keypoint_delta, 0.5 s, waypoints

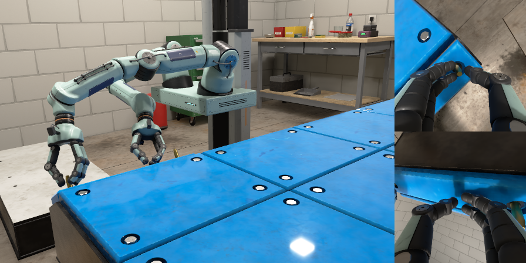R -186 446 1203, 16 56 -82, 92 22 33, 6, tips 0 -16 177, 15 11 175, -15 14 178. L -421 438 1028, 12 84 -52, -98 18 7, 17, tips 0 20 176, 15 -19 178, -15 -19 178. Camera 483, -1 28 96, 100 3 0

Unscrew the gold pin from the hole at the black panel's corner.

R506513497482496493522505507t500500500i500544510m500500500 L502502501516513524480489477t500499500i500500500m500500500
